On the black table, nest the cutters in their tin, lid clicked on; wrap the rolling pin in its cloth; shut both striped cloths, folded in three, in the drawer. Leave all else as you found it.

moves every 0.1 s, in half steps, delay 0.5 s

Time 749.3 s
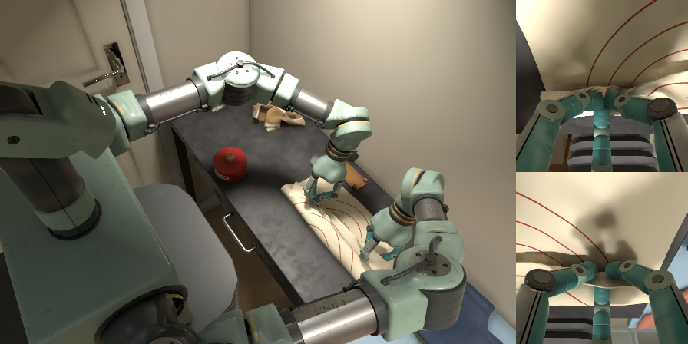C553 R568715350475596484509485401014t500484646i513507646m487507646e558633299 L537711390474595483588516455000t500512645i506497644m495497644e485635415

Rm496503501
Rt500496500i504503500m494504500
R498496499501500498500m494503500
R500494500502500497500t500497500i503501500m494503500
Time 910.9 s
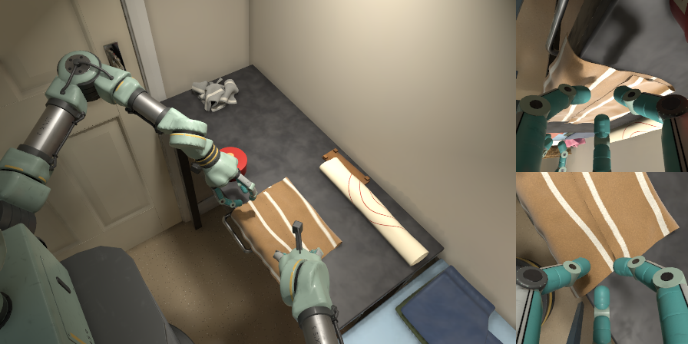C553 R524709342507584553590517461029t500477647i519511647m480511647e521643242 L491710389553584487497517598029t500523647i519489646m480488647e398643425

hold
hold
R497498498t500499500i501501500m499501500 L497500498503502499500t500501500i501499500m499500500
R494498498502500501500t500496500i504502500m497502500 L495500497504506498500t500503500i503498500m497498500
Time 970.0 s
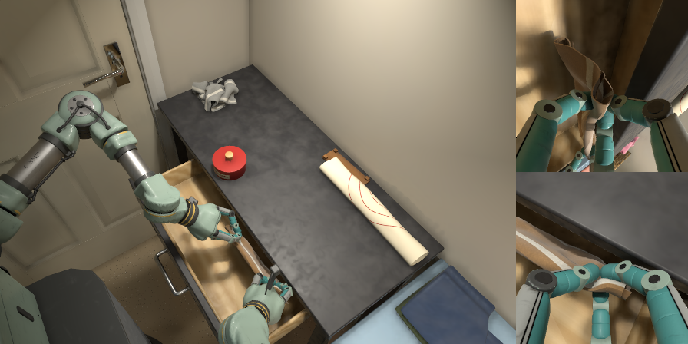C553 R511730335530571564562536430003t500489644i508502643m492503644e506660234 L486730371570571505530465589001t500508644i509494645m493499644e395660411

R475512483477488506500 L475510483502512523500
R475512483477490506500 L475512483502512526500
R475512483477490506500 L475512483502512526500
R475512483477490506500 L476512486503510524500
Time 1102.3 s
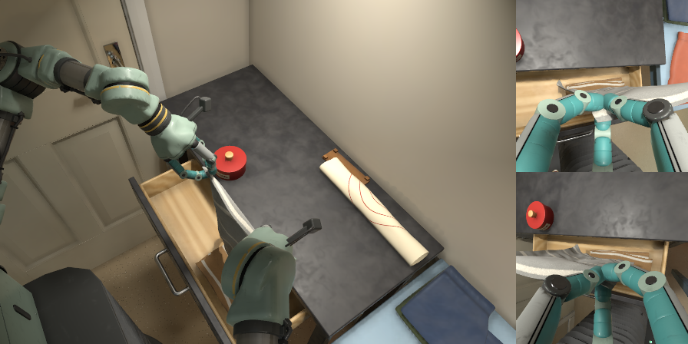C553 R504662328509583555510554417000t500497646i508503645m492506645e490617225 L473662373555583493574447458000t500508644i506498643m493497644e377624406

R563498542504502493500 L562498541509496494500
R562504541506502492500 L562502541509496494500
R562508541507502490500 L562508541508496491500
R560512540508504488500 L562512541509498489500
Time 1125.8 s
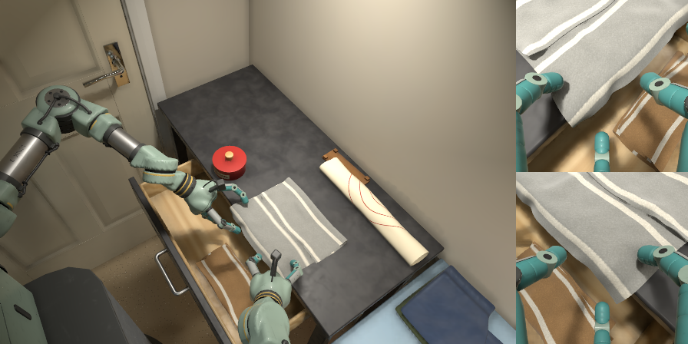C553 R511723343513567573579538451081t500451647i542524647m458524647e506654235 L485723381572568486516463408088t500552647i545474646m455474646e380661417

Rt500505500i493496499m507496500 Lt500495500i494503500m506503500
R499496494t500503500i497498500m503498500 L499494502t500489499i487507498m513507498
R496496492t500504499i496497499m505497499 L494494498t500497500i497502500m503502500
R494494491t500508499i491494498m511494498 L492494497t500495499i493504499m508505499
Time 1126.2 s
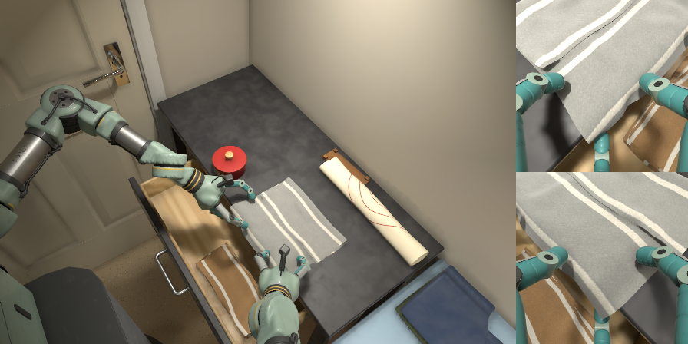C553 R515723345513567573579538451079t500453646i541524647m459523647e505651239 L489723384572568486516463408086t500551647i544475646m456475646e383660416

R492494490t500514497i483490495m519490495 L492492497t500502500i504498501m499499500
R492492490t500513497i484491495m519490494 L491492496t500500501i500500501m501500500
R491492492t500497501i505503502m500502501 L488492497t500500501i502498501m502501500
R493492493t500494503i509505504m497504503 L488494497t500497500i499500500m501500500
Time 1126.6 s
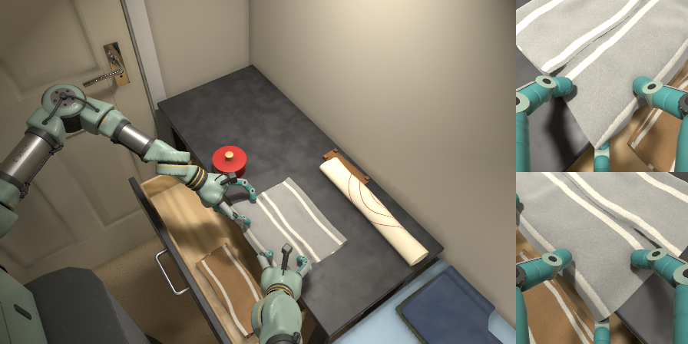C553 R516722346513567573579538451069t500457646i536521646m462521647e505650240 L491723386572568486516463408066t500541646i534481646m464479646e385659415

R492492490m496505503 L488494497t500495499i493504499m508504499
R492496490t500501501i502501501m500501501 L489496495t500489497i485509496m515508496
R494496491t500504499i494497499m506496498 L491496496t500483496i478513493m523513493
R493496493t500503500i497499500m504497499 L491496496t500488497i485508495m516509495
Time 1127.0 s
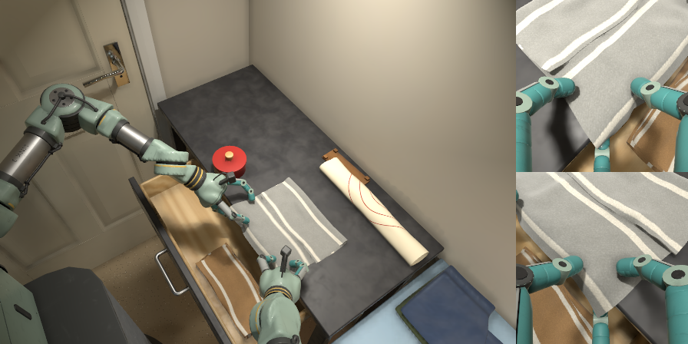C553 R515722344513567573578538451041t500471643i521512642m472514644e505650238 L490722386572567486516463408068t500542647i535480647m462478647e384659416

R494496494t500504499i495497499m506496498 L492492497t500505502i509495503m499499501
R493494493t500510497i490494496m512493496 L493488496t500507503i512493505m499498502
R494494491t500501500i500499500m501500500 L491490496t500506503
Rt500504500i494497499m505497499 L488494497t500499501i502499501m500499500
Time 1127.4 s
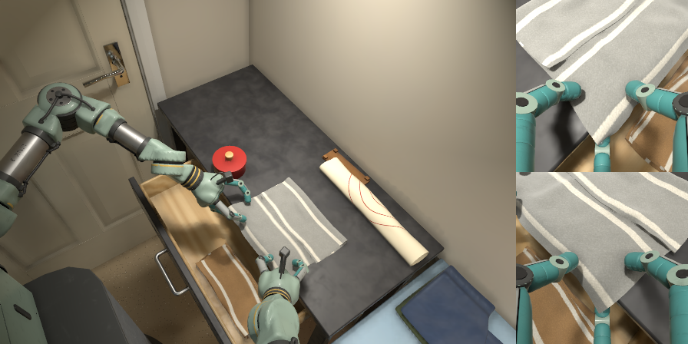C553 R514721343514567573579538451055t500465647i530517646m469518647e505650237 L488722385572568486517463408048t500533645i525486645m470483645e382659416

R497496493t500499502i503502503m497502503 Lt500496499i494504499m506504498
R496496495t500502500i498499500m503498500 L492498497t500490497i486508495m514508495
R497496493t500508497i490494496m511494496 L492496497t500500501i501500500m501501500
R496496492t500504501i498499501m502499501 L492496497t500496499i497502499m504503499
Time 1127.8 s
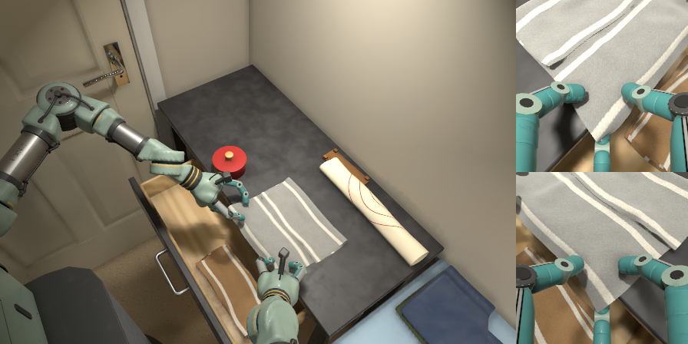C553 R514721343513567573579538451040t500470645i524514645m476514645e505650236 L488721385572567486516463408046t500531646i524486645m470483646e382659416

R496494492 L492494497t500491498i491505497m510506497
Rt500500501i499500501m501500501 L492494497t500488496i487508495m513508495
R496494495t500509496i488493494m512493494 Lt500502502i503498503m498499503
R497496493t500502499i498499499m502499499 L493496500t500503502i504498503m497498503
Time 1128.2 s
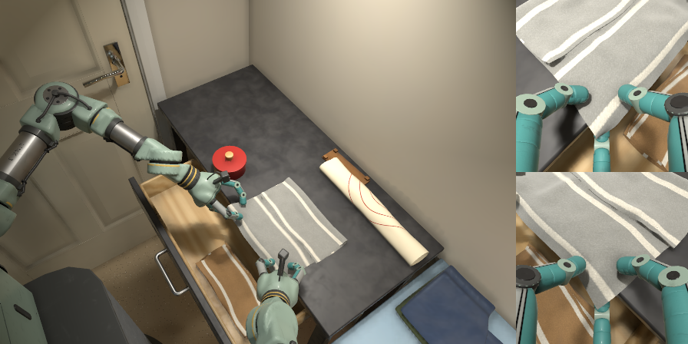C553 R514720342513567573579538451035t500473646i522512646m479512646e505650235 L486721385572568486516463408032t500526645i519489644m479488644e380658417

R497496493t500506498i494496497m506496497 L493496500t500497499i497502499m504502499
R497496493t500499503i503502504m496502504 L493496500t500500501i502498501m499499501
R496496495t500500502 L493494500t500498500i497502499m504502499
R496496495t500501502i501501503m499501503 Lt500502502i503498503m498499503
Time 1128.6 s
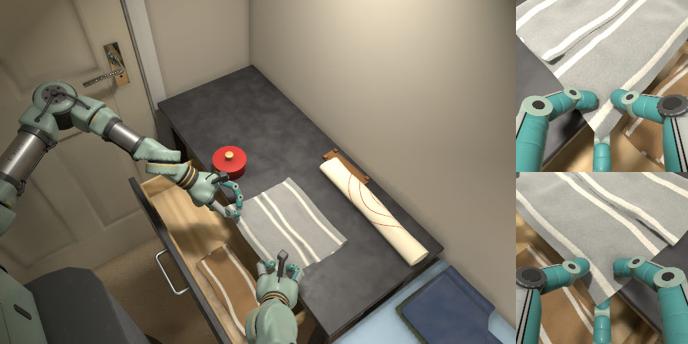C553 R513720341513567573579538451029t500477647i519511646m481511646e505650234 L485720385572568486516463408017t500518643i513493642m486492642e380658417

R496496495t500502500i499499500m501499500 L494496498t500498501i500500502m500500502
R497496493t500507497i491494495m509494495 L494496498t500499500i500500501m501501500
R497496493t500501500i499499500m501499500 L494496498t500492497i490506495m510506495
R497496493t500505498i494496497m506496497 L494496498t500496501i497502501m503502501
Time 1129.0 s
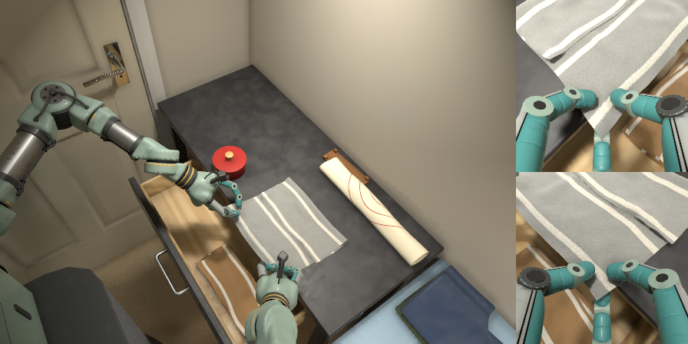C553 R513720340513567573579538451016t500482646i513508645m487508645e505650233 L484720385572568486516463408020t500520645i515492644m485491644e379658417

R496496495t500500502i502501503m498501503 L494496498m501500502
R496496495t500502501i499500502m501500502 L494496498t500499502i501499503m500500503
Rt500502501i500500502m501500502 L494496498t500498499i497501499m503502499
Rt500504498i495497497m505497497 L494496498t500489495i487507492m513508492
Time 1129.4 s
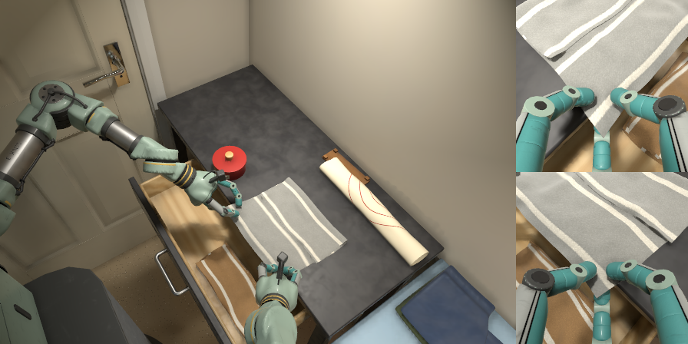C553 R513720340514567573579538451009t500486645i510506644m490506644e505650233 L484720386572568486516463408019t500518646i515492646m486492646e378658417

Rt500511494i486492491m514492491 Lt500497499i496502498m504503498
Rt500502499i496498498m504498498 Lt500493497i490505495m510505495
Rt500507497i490495495m511494494 Lt500488494i483509490m517509489
Rt500514492i482491488m519489487 Lt500485491i480511486m521511485
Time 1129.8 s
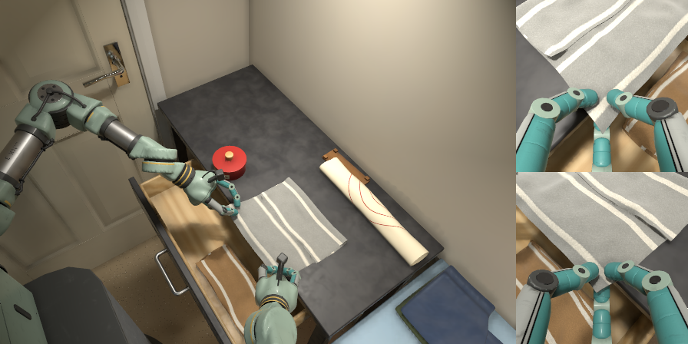C553 R513719339513567573579538451008t500488646i510506647m490506647e505649232 L483719386572568486516463408011t500514647i512493647m489494647e377658417

Rt500517491i479489485m522488484 Lt500485491i479511485m522511485
Rt500516490 Lt500485491
L497498498m522510485
hold
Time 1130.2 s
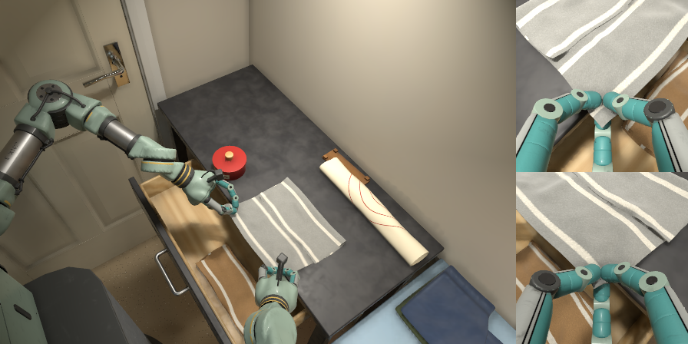C553 R513719339513567573579538451002t500490645i507503645m492504645e505649232 L483719386572568486516463408003t500510645i509496645m492497645e377658417

hold
Rm522488484
Li481506487
hold
L498496499
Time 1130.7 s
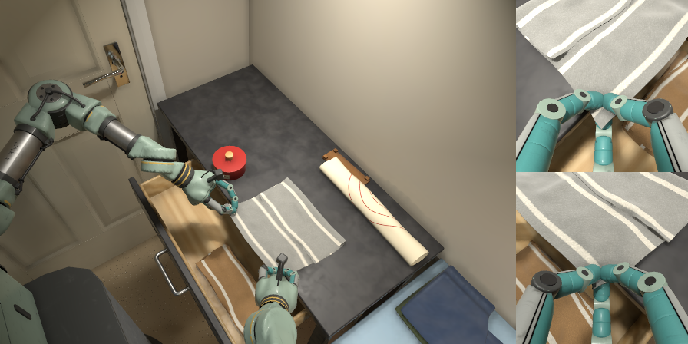C553 R513719339513567573579538451000t500491645i506502645m492504645e505649232 L483719386572568486516463408000t500508644i507498644m492498645e377658417

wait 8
R496496495499500502500 L496496495
R494496491497500501500 L491496492501500503500
R488492485493500503500 L486492486499500504500
R483490479491500503500 L481490482499500509500
R476488475489500505500e493478496 L476488475499500512500
R474488471487500506500e495486489 L472488470500500514500
R470492466486500507500e497492483 L472490467499500516500
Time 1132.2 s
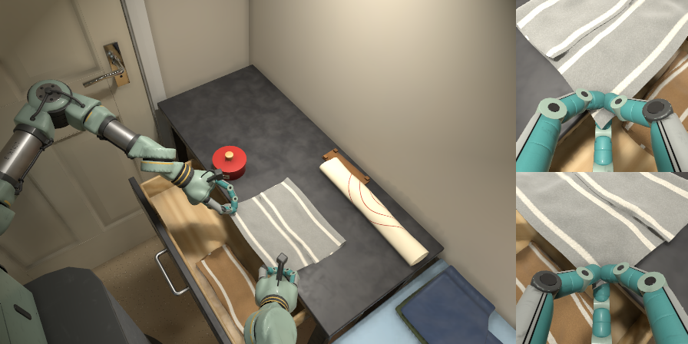C553 R513719339513567573579538451000t500491645i506502645m492504645e505649232 L483719386572568486516463408000t500508644i507500643m492497645e377658417

R470492466485502509500e497492486 L468492465498498518500
R467494464485502509500e497494486 L468492465498498518500
R467494464483502511500e497498486 L467494464497498519500
R467496464483502511500e497496486 L468494462497496519500
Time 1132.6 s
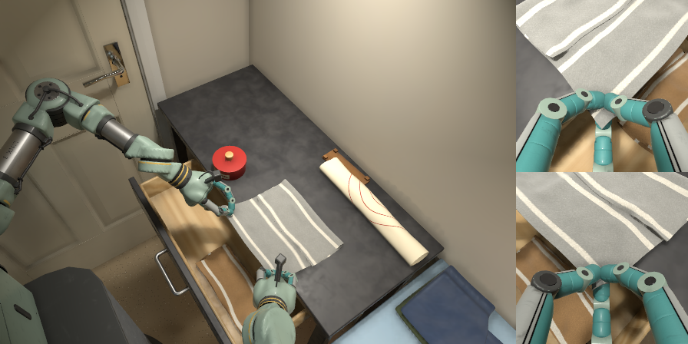C553 R512718337512569571578537450000t500491645i506502645m492504645e504646231 L481719384571569486517464409000t500508645i507500643m492497645e376656417

R467494464483504511500 L468496462497496519500
R468496462483504511500 L468496462497496519500
R467496464485504509500 L468496462497496519500
R470496466485502509500 L468496465498498518500e520474487
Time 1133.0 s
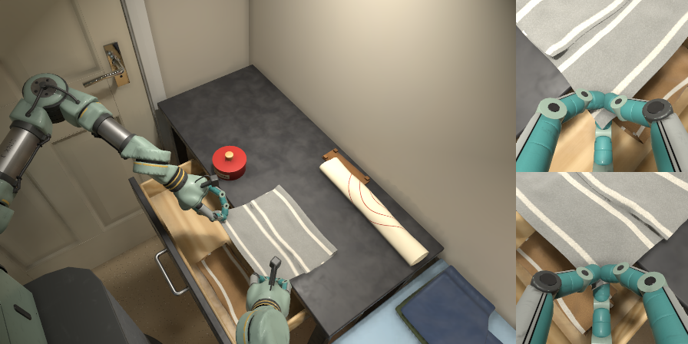C553 R507717331510575565576537446000t500491645i506502645m492504645e503644228 L476718379564576485521465409000t500508645i507500643m492497645e377652416

R470496468486502507500 L472494467498498518500
R477496473488502507500 L476496475498498513500
R483496479489502505500 L482496481498498511500
hold
